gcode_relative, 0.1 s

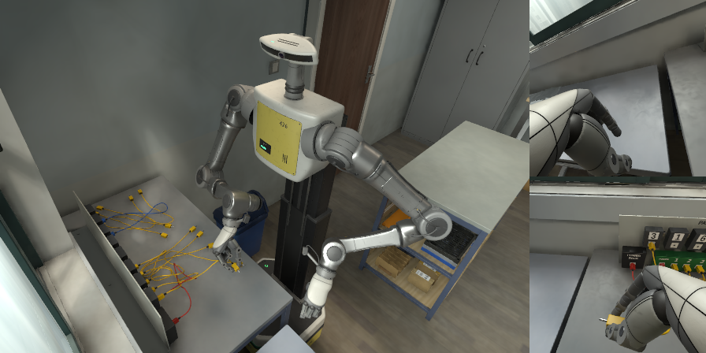R 404 118 183, -12 52 -84, 95 -19 -25, 4, tips 16 36 134, 18 63 135, 7 49 67, -11 46 60. L 301 370 117, 9 -15 -98, -86 -50 0, 18, tips 15 -27 135, 16 -75 136, 7 -47 80, -11 -43 72. Base. Camera 845 702 1146, -55 -57 -61, -74 67 4

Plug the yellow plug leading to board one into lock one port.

T1 G91 G1 X9.1 Y-8.4 Z0.0 A0.3 B1.4 C-3.9 S0.0
T1 M100 (thumb) 1.0 0.2 0.0
T2 G91 G1 X0.0 Y0.0 Z0.0 A0.0 B0.0 C0.0 S17.8
